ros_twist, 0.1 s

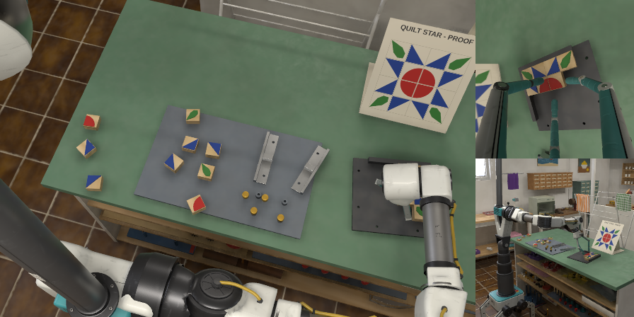R 487 -602 65, 31 -27 -91, -69 60 -41, 54, tips 0 -33 200, 29 17 200, -29 16 199. Base. Camera -72 -283 1333, 39 10 -91, 25 -97 0

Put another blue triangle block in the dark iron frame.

twist: {linear: {x: 0.008, y: 0.241, z: 0.019}, angular: {x: 0.09, y: 0.11, z: 0.05}}
gripper: {position: 0.055}
thumb: {thumb_x: 0.000, thumb_y: 0.000, thumb_z: 0.000}
index: {index_x: 0.000, index_y: 0.000, index_z: 0.000}
middle: {middle_x: 0.000, middle_y: 0.000, middle_z: 0.000}
cmd_vel: {linear: {x: 0.000, y: 0.000}, angular: {z: 0.00}}
